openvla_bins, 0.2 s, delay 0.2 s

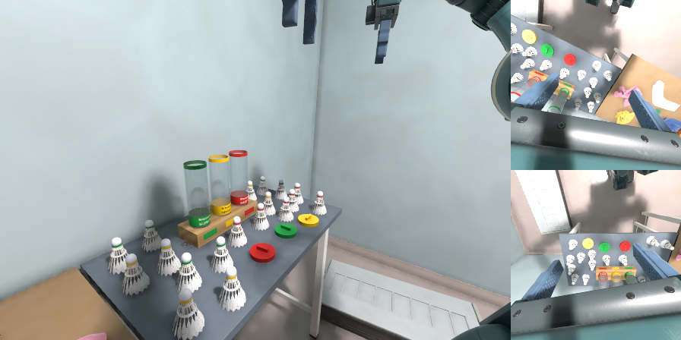R 322 -295 597, 0 96 29, -42 26 -87, 110. L 74 -230 374, 0 96 29, -42 26 -87, 110. Base. Camera 461, 0 -96 -29

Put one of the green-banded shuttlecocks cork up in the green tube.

128 128 128 128 128 128 255 128 128 128 128 128 128 255 171 107 120
